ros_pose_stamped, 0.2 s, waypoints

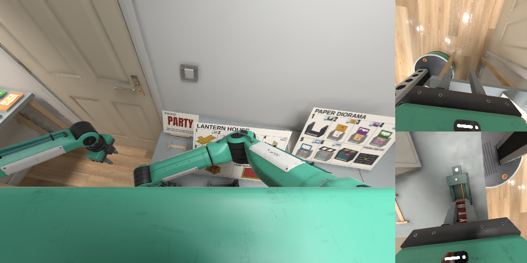R 287 162 47, 6 -17 -98, -98 17 -9, 21. L 397 403 143, -1 0 -100, 98 -18 -1, 42. Base. Head 0 58. Camera 123 4 812, 53 0 -85, 0 -100 0
right_pose: {position: {x: 0.2867, y: 0.1623, z: 0.0473}, orientation: {x: 0.639, y: -0.764, z: 0.085, w: 0.029}}
right_gripper: {position: 0.0208}
left_pose: {position: {x: 0.3972, y: 0.4026, z: 0.1429}, orientation: {x: -0.768, y: -0.641, z: 0.002, w: 0.003}}
left_gripper: {position: 0.0418}
base: {forward: 0.0000, left: 0.0000, turn_left: 0.000}
head: {pan: 0.001, tilt: 1.012}

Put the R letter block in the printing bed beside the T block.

right_pose: {position: {x: 0.2867, y: 0.1623, z: 0.0474}, orientation: {x: 0.639, y: -0.764, z: 0.085, w: 0.029}}
right_gripper: {position: 0.0327}
left_pose: {position: {x: 0.3971, y: 0.4029, z: 0.1429}, orientation: {x: -0.768, y: -0.641, z: 0.002, w: 0.003}}
base: {forward: 0.0001, left: -0.0001, turn_left: 0.000}
